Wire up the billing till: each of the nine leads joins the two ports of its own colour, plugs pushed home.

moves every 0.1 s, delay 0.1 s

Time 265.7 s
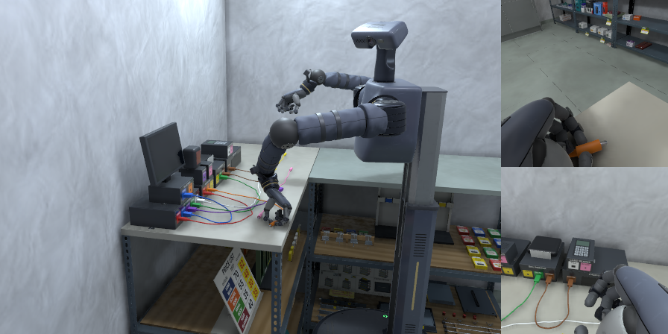C516 R540583747478587455410500544013t517527606i518567607m506544574r490540566l479539559e650557782 L520657605473587458416500554001t518466605i519443608m507456571r491460563l479461557e527569582

L498476500500505500500m500500497l500500498
L495461502500512500500m500500497r499500497l500500498
L493451503500517500500
L493448503500519500500i501505497m500500497r499499498l500499499e502460496
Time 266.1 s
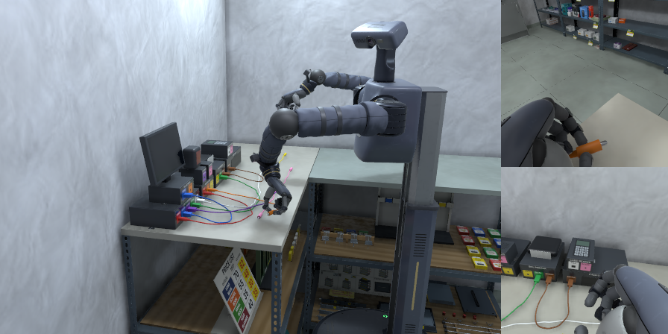C516 R540583747478587455410500544013t517527606i518567607m506544574r490540566l479539559e650557782 L519644606468587463424499565002t518466606i518443608m507456567r490460560l479460554e527562580

L490453503500519499500t500497498m500499498l500499499e504461495
L484460505500518499500t500498498
L475470509499518500500t500497498r500499499l500499499
L466481513499519500500t500498499i501504498
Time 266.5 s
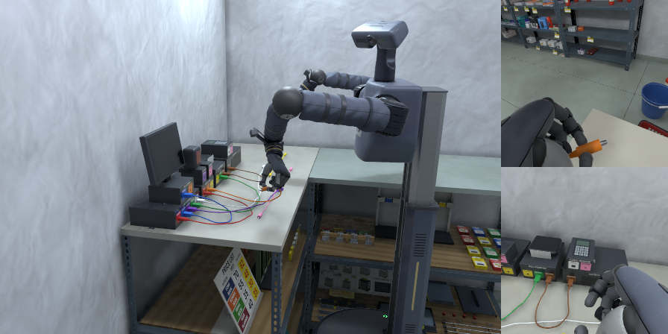C516 R541583747478587455410500544013t517527606i518567607m506544574r490540566l479539559e650557782 L512624608459587474446499584002t518466606i518443608m507455565r490459558l478459553e528545578

L460491517500519500500
L455496519500519500500i501505498r500499500
L453499519500519500500t500497498i501505497m500500499r500499499
L453501519500519500500t500496498i501506497l500500499
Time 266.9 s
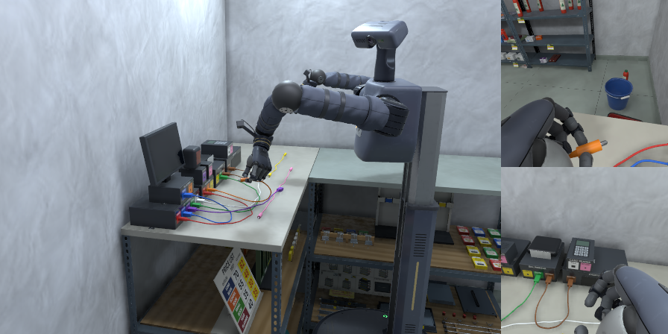C516 R540583747478587455410500544013t517527606i518567607m506544574r490540566l479539559e650557782 L494620616453587486472500596002t518466606i519443608m507455565r490458558l478459552e528541582

L453503518500519500500t500495497i501507496m500500498
L454505518501519500500t500494497i501508496r500499499
L459512515501519501500t501493497e496518503
L466523511500518501500i502508495e496524500
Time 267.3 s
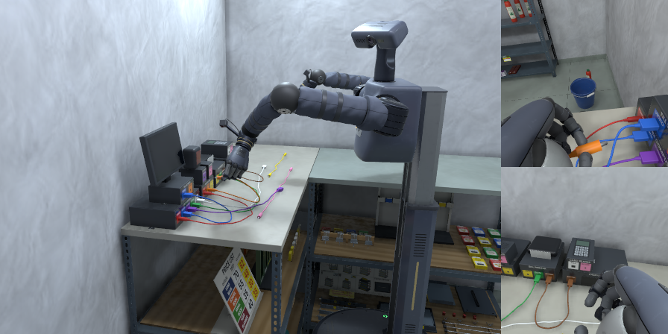C516 R540583747478587455410500544013t517527606i518567607m506544574r490540566l479539559e650557782 L473621625452588500501500600001t517466606i519444608m507455563r490457557l478459552e527543587

L472529507500515500500e497529498
L475528506501512500500e498528499
L476521505501508501500e499522502
Re500498500 L478511506501504501500e499520506
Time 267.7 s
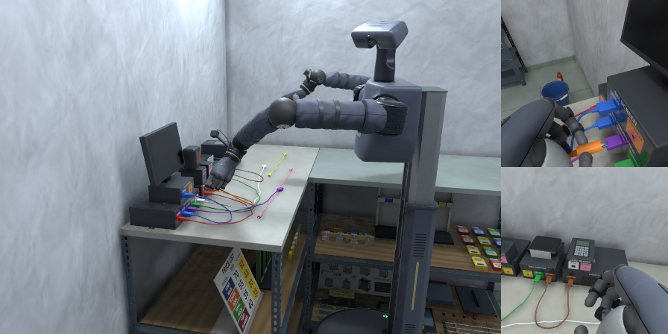C516 R540583747478587455410500544013t517527606i518567607m506544574r490540566l479539559e650557782 L460633628453588510521500598001t518466606i520444608m507455563r490457556l478459551e526555588

L484505504e500514505
Lt500495497i500507496r500500499l500499499e500507502
L499500500t500496498i500506497
Lt500498499i500504498
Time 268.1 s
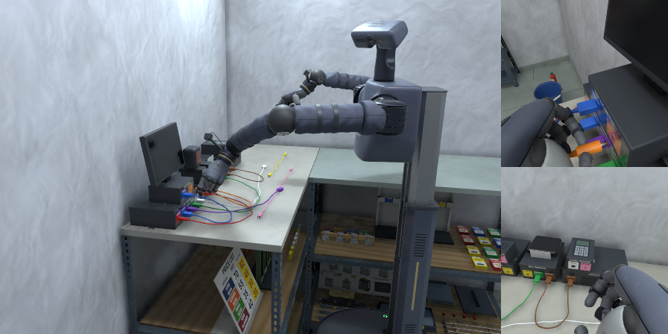C516 R540584747478587455410500544013t517527606i518567607m506544574r490540566l479539559e650556782 L455634630453588512523500597001t517466606i519444608m507455563r490457556l478458551e526561590

Lm500500501r500500501l501501501
L499501499
L497502498m500500502r500501502l501501502
L496502498
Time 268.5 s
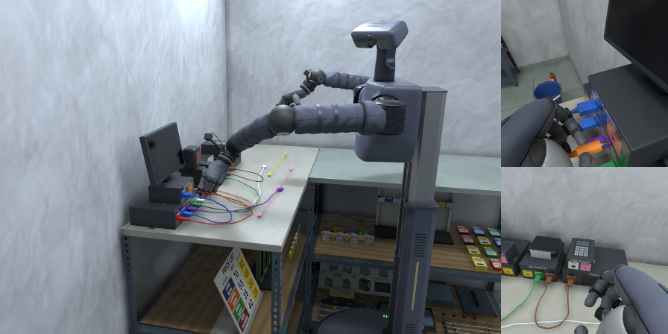C516 R540583747478587455410500544013t517527606i518567607m506544574r490540566l479539559e650557782 L454635629453587512523499597002t517466606i518443608m507455564r490457557l478459552e526561590

L496500499
L496500501
L496500502
L495500501
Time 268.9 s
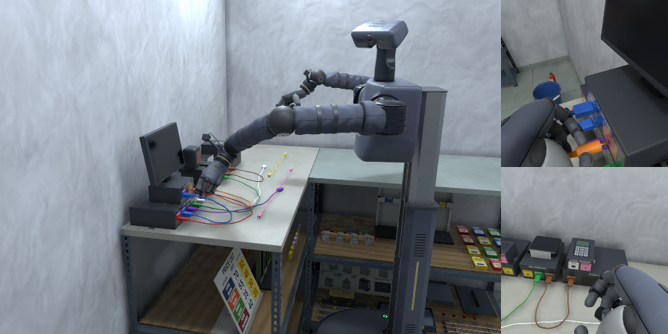C516 R540583747478587455410500544013t517527606i518567607m506544574r490540566l479539559e650557782 L453635629453588512523499597002t517466606i518443608m507455565r490458558l478459553e526562590

L494499501
L496499501
Li501505497
L497500501t502496498i501506497m500500499r500499499l500500499
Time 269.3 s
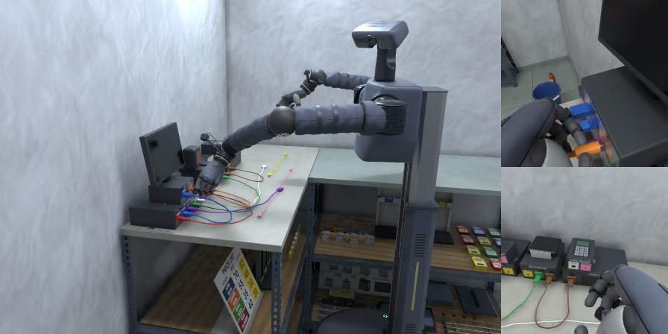C516 R541583747478587455410499544013t517527606i518567607m506544574r490540566l479539559e650557782 L451635629453587512523500597002t517466606i518443608m507455565r490458558l478459553e526562592

Ll500499499
Lt502495497i501507496m500500498r500499498
L497500501t502489495i502512493m499500500r499500500
L495500503t503483490i504518488
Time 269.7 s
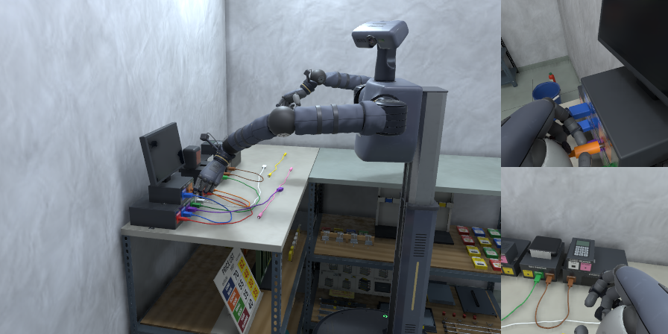C516 R541583747478587455410499544013t517527606i518567607m506544574r490540566l479539559e650557782 L451635629453587512523500597001t517466606i520443608m507455563r490457556l478458552e526562592

L493500504t503481489i503520486
L493501506500501500500t505480488i500521484m500500499r500500499
L493500505
L492500505t506481489l500500499
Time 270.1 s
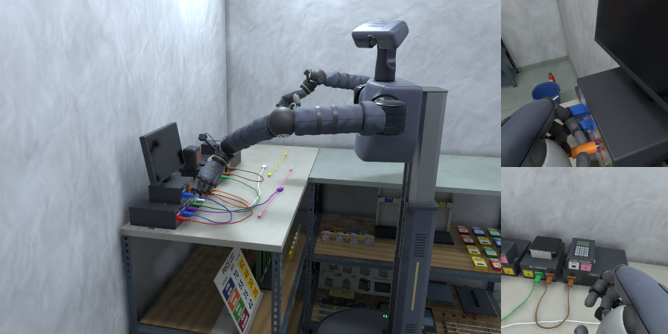C516 R541583747478587455410499544013t517527606i518567607m506544574r490540566l479539559e650557782 L449635630453588511523500597000t515465605i519443608m506455564r490457557l478458552e526563594

L491500506
L490500506
hold
R498501502
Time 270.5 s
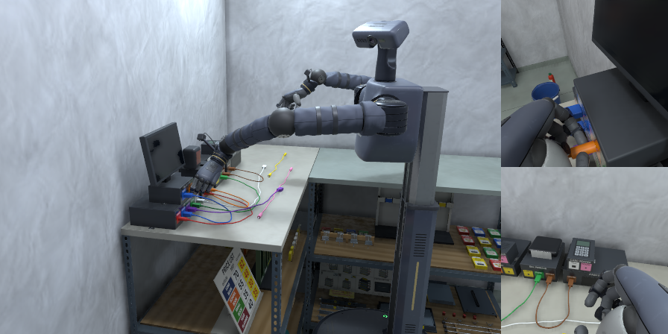C516 R541583747478587455410499544013t517527606i518567607m506544574r490540566l479539559e650557782 L448635630453587511523500597000t515464605i519443608m506455563r490457556l478458551e526564595

L495500504
L498500503
L499499502
L499499502
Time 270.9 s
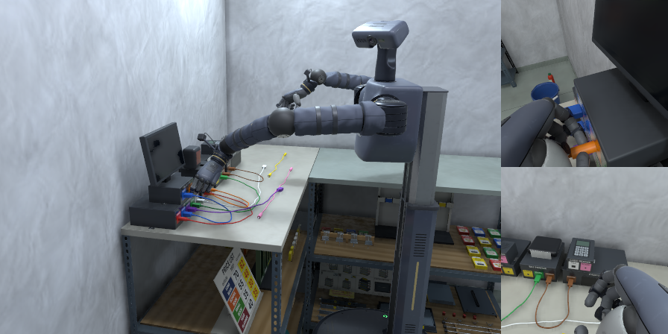C516 R541583747478587455410499544013t517527606i518567607m506544574r490540566l479539559e650557782 L448635630453587511523500597000t515465605i519443608m506455563r490457556l478458551e526564595

hold
hold
L500500502t502490495i502512494
R499501500 L501500502t499500500i500501500
L505500501t500502500i500499500
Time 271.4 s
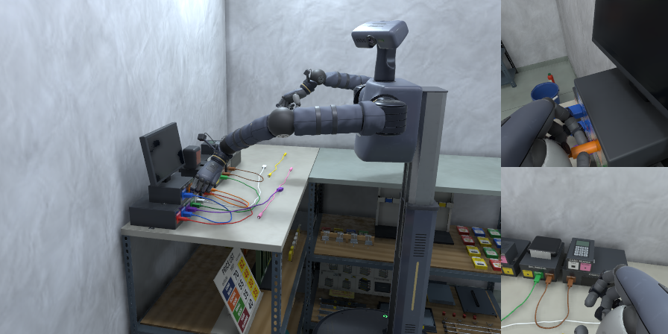C516 R540583747478587455410499544013t517527606i518567607m506544574r490540566l479539559e650557782 L449635630453587512523500597001t515465605i519443609m506455563r490457556l478458551e526563594

L510501500500500501500t500503500i500497499
L514502498500500501500t500504499i500497499
L515501497t500505500i499494499m500501503r500501502l500501501
L510500498500500501500t501502501m500500506r500503503l501503503
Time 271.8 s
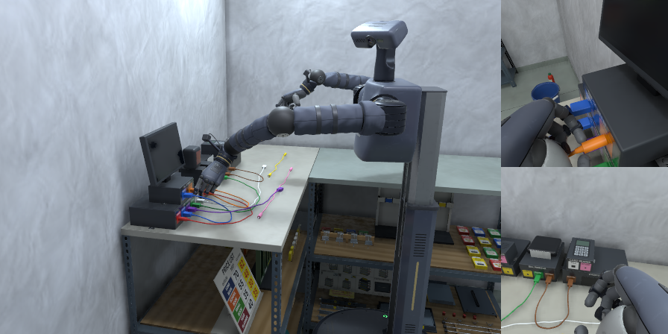C516 R540584747478587455410500544013t517527606i518567607m506544574r490540566l479539559e650557782 L454635630452587512524500597007t515469605i519438608m506456563r490458556l478458551e526562590

Lt502501501m500500506r500502506l500501504
L500500500i499500500m500500506r500501504l501501503
Li500501500m500501505r500500503l501500506
R500501500 L501498499t500504500i499496500m500501504r500500502
